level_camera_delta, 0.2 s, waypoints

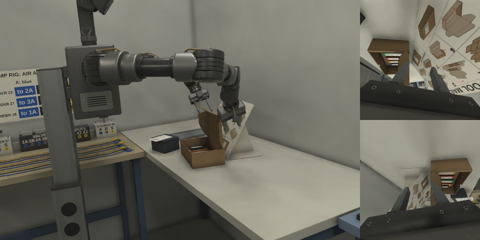R 208 336 1381, 10 82 57, -95 26 -20, 54. L 122 336 1778, 33 82 -47, 94 -26 21, 54. Base. Camera 540, -1 21 98, 100 7 0

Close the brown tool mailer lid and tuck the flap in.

R502501500500500500500 L502501500500500500500 B500500500
